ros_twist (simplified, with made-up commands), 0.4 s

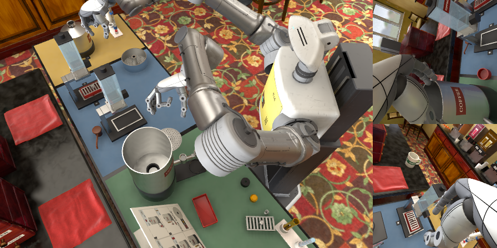R 771 -132 447, 1 -1 -100, 97 -24 1, 23, tips 14 24 134, 17 78 135, 7 47 80, -11 44 71. L 499 132 359, 4 49 -87, -100 7 -1, 83, tips 10 -1 134, 25 -101 135, 7 -101 135, -11 -43 71. Base. Camera 411 625 1076, 3 -53 -85, -100 -6 0

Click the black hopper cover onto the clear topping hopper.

right_twist: {linear: {x: -0.038, y: 0.202, z: -0.028}, angular: {x: 0.00, y: 0.00, z: 0.21}}
right_gripper: {position: 0.023}
right_thumb: {thumb_x: 0.000, thumb_y: 0.000, thumb_z: 0.000}
right_index: {index_x: 0.000, index_y: 0.000, index_z: 0.000}
right_middle: {middle_x: 0.000, middle_y: 0.000, middle_z: 0.000}
right_ring: {ring_x: 0.000, ring_y: 0.000, ring_z: 0.000}
left_twist: {linear: {x: 0.054, y: -0.169, z: -0.014}, angular: {x: 0.46, y: -0.08, z: -0.49}}
left_gripper: {position: 0.083}
left_thumb: {thumb_x: 0.000, thumb_y: 0.000, thumb_z: 0.000}
left_index: {index_x: 0.000, index_y: 0.000, index_z: 0.000}
left_middle: {middle_x: 0.000, middle_y: 0.000, middle_z: 0.000}
left_ring: {ring_x: 0.000, ring_y: 0.000, ring_z: 0.000}
cmd_vel: {linear: {x: 0.000, y: 0.000}, angular: {z: 0.000}}
